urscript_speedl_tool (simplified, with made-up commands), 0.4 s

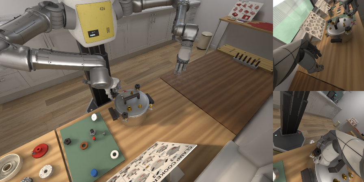R -129 545 516, 1 100 0, 30 0 96, 40, tips 14 22 134, 26 78 135, 7 79 135, -11 43 71. L 267 471 654, 0 100 0, 30 0 96, 32, tips 15 -27 135, 26 -74 136, 7 -75 136, -11 -43 71. Base. Camera 703, 1 71 71, 100 -2 0

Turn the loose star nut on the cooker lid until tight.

right: speedl(in_tool([-0.002, 0.001, 0.000, -0.01, -0.01, -1.43]), a=5)
right: rq_move(201)
right: set_thumb([0.004, 0.018, 0.000])
right: set_index([0.000, -0.019, 0.000])
right: set_middle([0.000, -0.022, 0.000])
right: set_ring([0.000, 0.000, 0.000])
left: speedl(in_tool([-0.002, 0.002, 0.001, 0.00, 0.00, 0.00]), a=5)
left: rq_move(177)
left: set_thumb([0.000, 0.000, 0.000])
left: set_index([0.000, 0.000, 0.000])
left: set_middle([0.000, 0.000, 0.000])
left: set_ring([0.000, 0.000, 0.000])
set_base([0.000, 0.000, 0.000])
